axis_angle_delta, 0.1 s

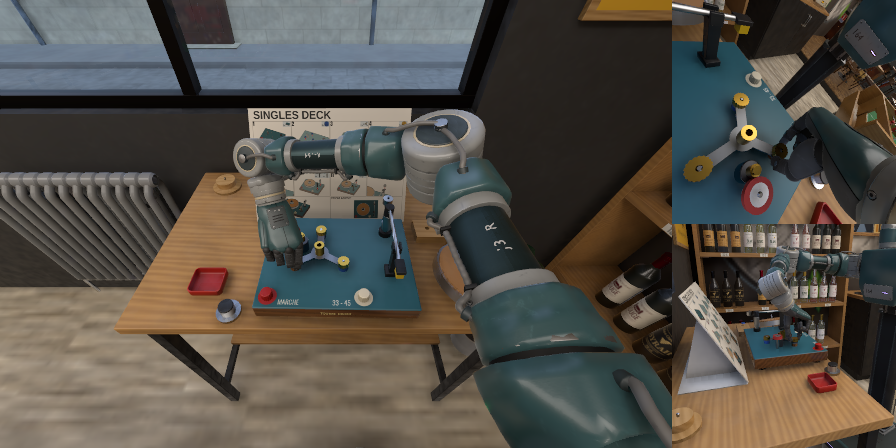R 492 -27 881, 0 0 -100, -99 -11 0, 10, tips 17 28 124, 15 63 125, 7 43 69, -10 40 61, -21 40 55. Base. Camera 133 -24 1345, 68 -18 -71, -26 -97 0

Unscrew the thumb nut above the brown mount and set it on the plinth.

position: -0.1 0.1 0.1; rotation: -0.01 0.01 1.00 26.9; gripper: 0.0; thumb: -0.1 1.4 -0.4; index: 0.2 -1.4 -0.4; middle: 0.0 0.0 -0.2; ring: 0.0 0.0 -0.2; little: 0.0 0.0 -0.1
base: 0.0 0.0 0.0
